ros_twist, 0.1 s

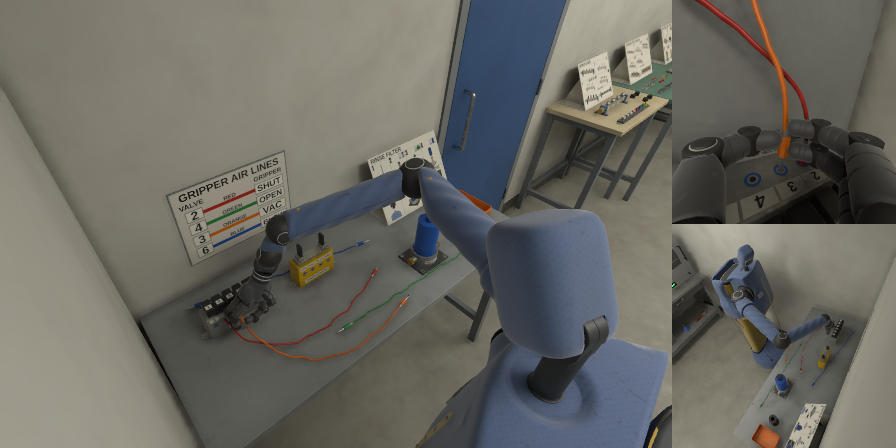R 820 18 55, 7 49 -87, 7 86 50, 5, tips 0 -14 157, 15 13 159, -15 15 159. Base. Camera 80 354 1098, 53 -56 -64, -73 -68 -1

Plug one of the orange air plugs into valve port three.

twist: {linear: {x: 0.045, y: -0.004, z: 0.003}, angular: {x: 0.02, y: -0.01, z: -0.03}}
gripper: {position: 0.000}
thumb: {thumb_x: 0.000, thumb_y: 0.000, thumb_z: 0.000}
index: {index_x: 0.000, index_y: 0.000, index_z: 0.000}
middle: {middle_x: 0.000, middle_y: 0.000, middle_z: 0.000}
cmd_vel: {linear: {x: 0.000, y: 0.000}, angular: {z: 0.00}}
